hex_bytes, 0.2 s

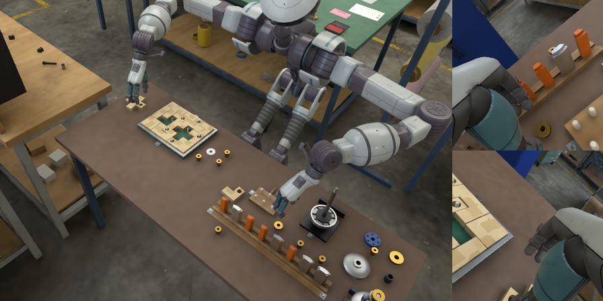R -342 1143 1393, 0 100 1, -35 1 -94, 67, tips 21 15 154, 30 104 154, 6 101 155. L 293 1128 774, 0 100 0, 76 0 64, 49, tips 21 -23 153, 30 -92 155, 5 -92 155. Base. Camera 1243, 4 73 68, 100 -6 0

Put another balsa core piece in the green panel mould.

8008008008008008007EB8018168018007D68018007D9801800800800800800800974800800800800800800800800800800800800
